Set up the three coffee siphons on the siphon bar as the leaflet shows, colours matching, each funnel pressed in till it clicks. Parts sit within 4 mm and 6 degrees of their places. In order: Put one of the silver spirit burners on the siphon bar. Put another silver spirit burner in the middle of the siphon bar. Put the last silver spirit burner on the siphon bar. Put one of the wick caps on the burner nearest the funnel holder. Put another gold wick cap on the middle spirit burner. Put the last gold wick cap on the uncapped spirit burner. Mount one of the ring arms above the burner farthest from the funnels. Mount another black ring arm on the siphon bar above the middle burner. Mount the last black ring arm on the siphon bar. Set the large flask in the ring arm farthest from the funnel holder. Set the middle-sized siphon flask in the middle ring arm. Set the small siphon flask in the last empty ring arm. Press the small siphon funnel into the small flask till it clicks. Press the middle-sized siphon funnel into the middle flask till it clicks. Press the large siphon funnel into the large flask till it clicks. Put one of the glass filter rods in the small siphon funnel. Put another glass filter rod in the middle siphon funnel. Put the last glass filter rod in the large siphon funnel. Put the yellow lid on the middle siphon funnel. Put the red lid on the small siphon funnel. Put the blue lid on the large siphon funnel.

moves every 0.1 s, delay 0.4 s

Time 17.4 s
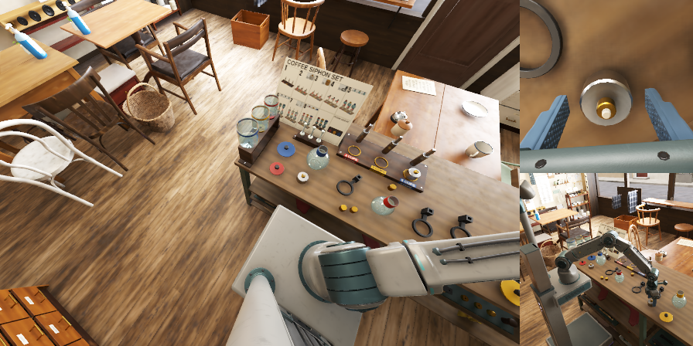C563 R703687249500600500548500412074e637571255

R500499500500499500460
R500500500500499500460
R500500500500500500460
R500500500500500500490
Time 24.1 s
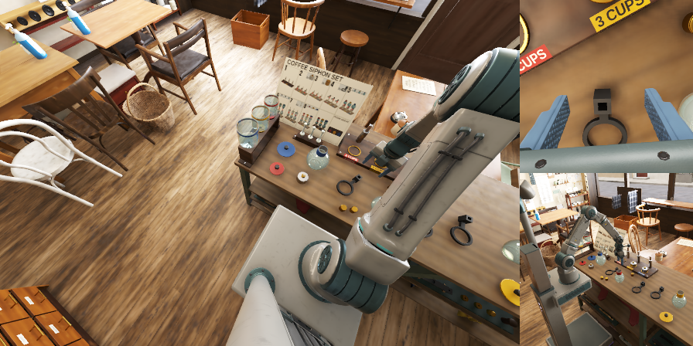C563 R618669338500600500562500422074e581540301

R444499496499490501500
R444499499499491500500
R444500502500491500500
R444500506500491500500
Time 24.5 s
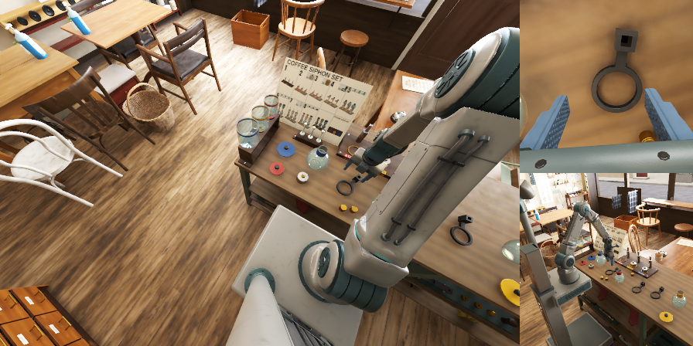C563 R596669332500600501573500432074e571533297

R445500509500492501500
R448503511500494501500
R453509512500496500500
R464514511500497500500
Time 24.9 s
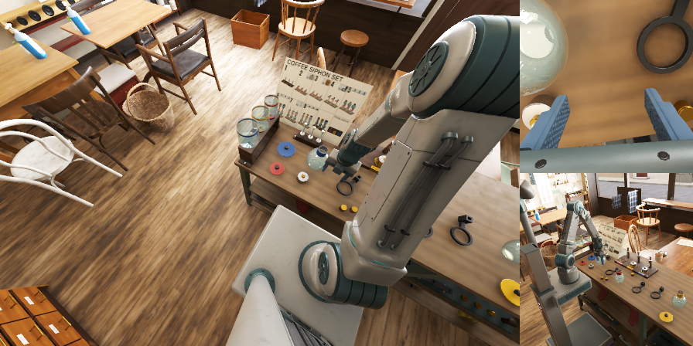C563 R576669332501600500581500441074e561531296

R478517507
R491514503
R498508501
hold
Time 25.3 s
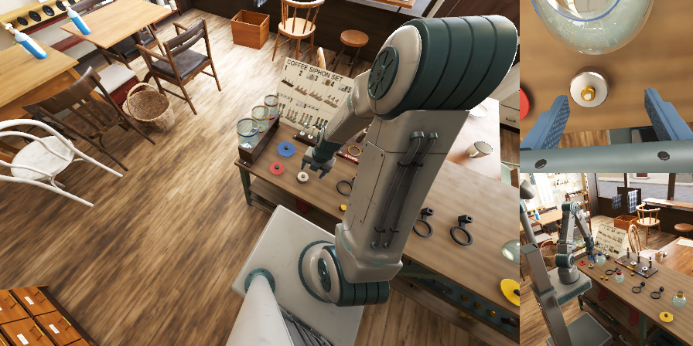C563 R555671337501600500585499448074e549532299

hold
hold
R500507498
R500515497
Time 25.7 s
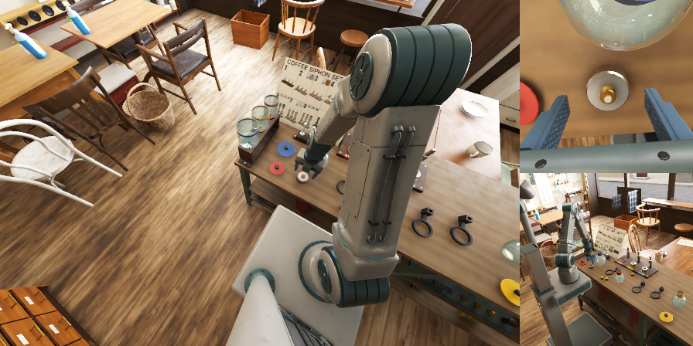C563 R551676338500600500586500448074e546536304

R500524497
R500527499
R500523499
R500516500
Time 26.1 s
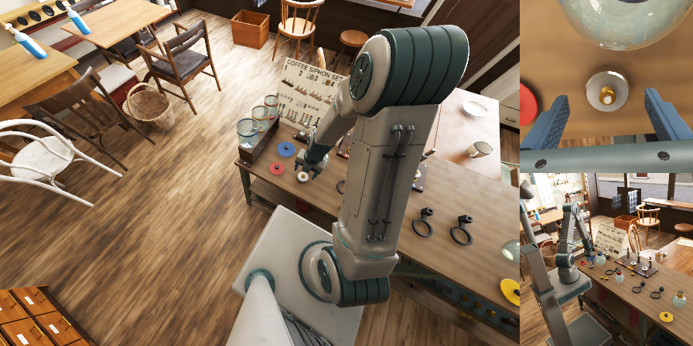C563 R551679338500600500586500448074e546538306

R501508500
hold
R500500500
R500500500500500500460
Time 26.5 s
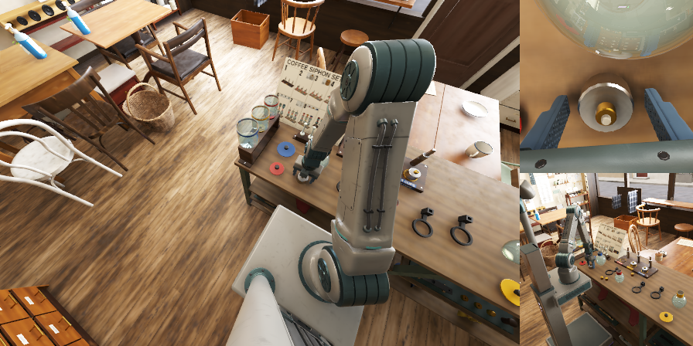C563 R551688337500600500586500448074e548545313

R500500500500500500460
R500500500500500500460
R500500500500500500490
R500500500500500500490
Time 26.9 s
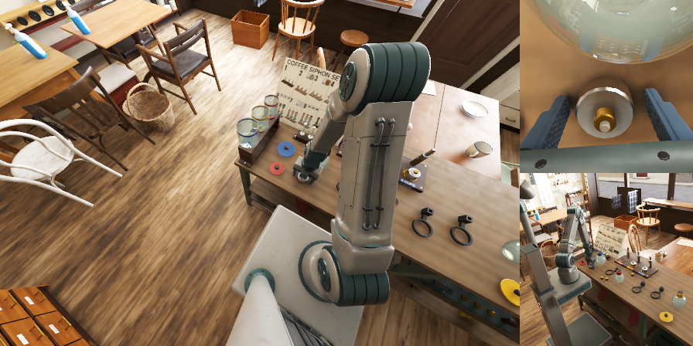C563 R551689337500600500586500448056e548545314

R500500500500500500490
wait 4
R500491500
R501480500
R504468499
R508460498
R518456498
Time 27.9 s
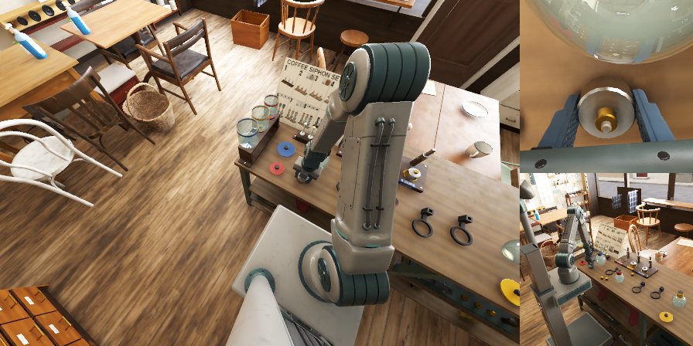C563 R551689337500600500586500448050e548545314

R529457498
R540466498
R547476500
R552487504
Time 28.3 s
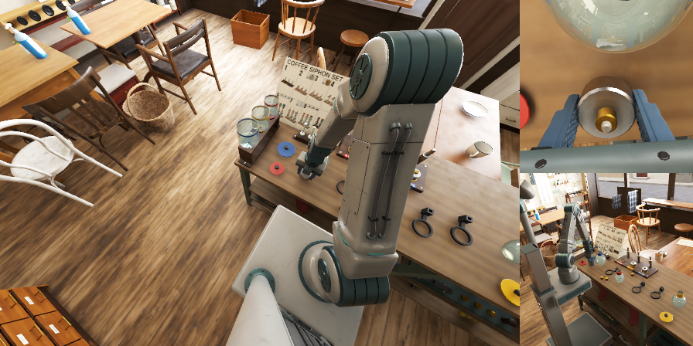C563 R553677337500600500586500449050e548537305

R554496508
R553503513
R551508518
R548510523
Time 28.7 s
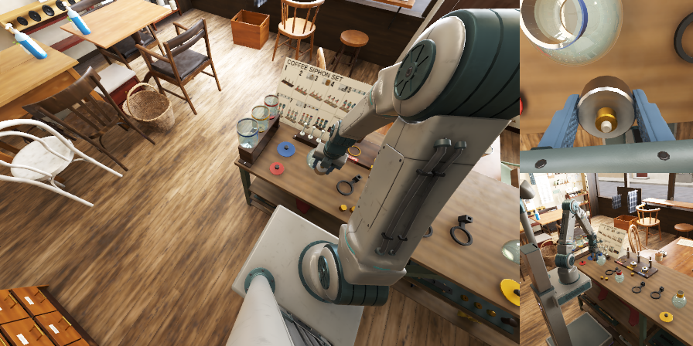C563 R568663337500600500586500448050e555528293

R545511527e522522523
R542512531
R539512535
R535512539
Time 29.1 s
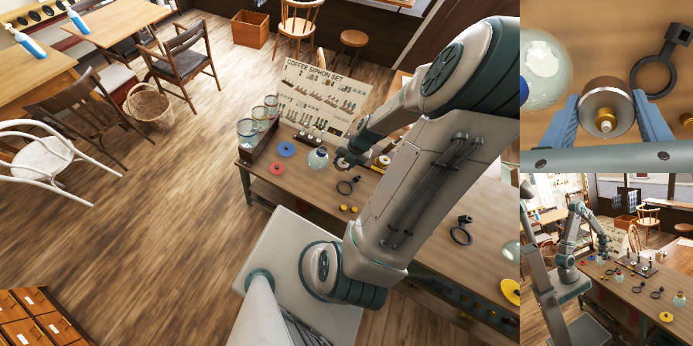C563 R592664343500600500586500449050e569535299

R531511542
R526513541
R521515537
R514515527
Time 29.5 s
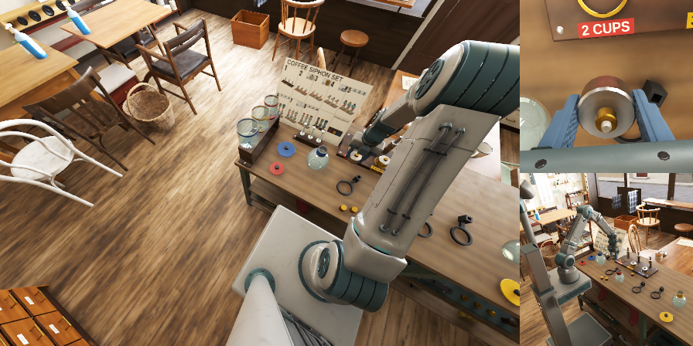C563 R607668354500600500586500448050e576543306

R508514516
R503508507
hold
R500499500
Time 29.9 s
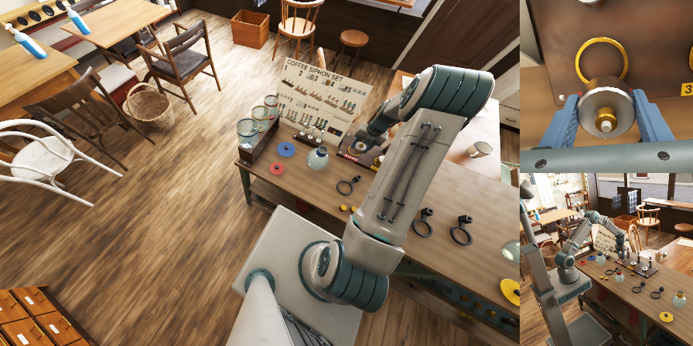C563 R620675372500600500586500448050e584560318

hold
R500501499
R499507499
R498514498
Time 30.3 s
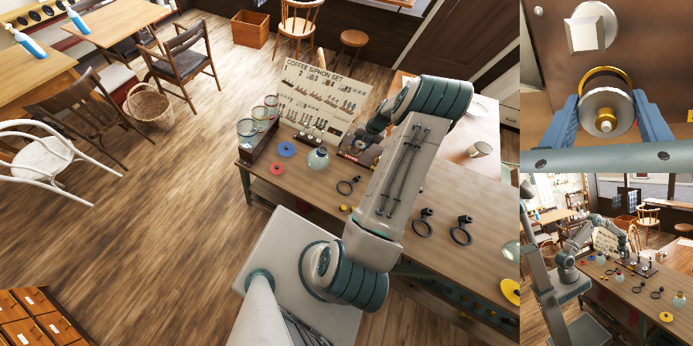C563 R621678375500600500586500448050e584562319

R499516498
R500513499
R500507500
hold
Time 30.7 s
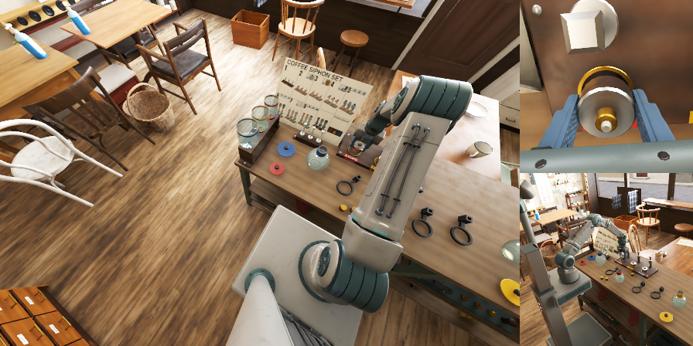C563 R621681375500600500586500448050e585564320

hold
hold
R500500499500500500516
hold
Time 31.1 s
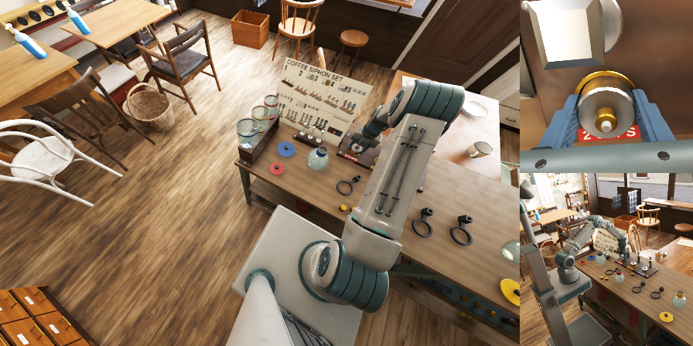C563 R620684375500600500586500448050e585566321

hold
hold
R500495500
R500486500
R499476497500499500500
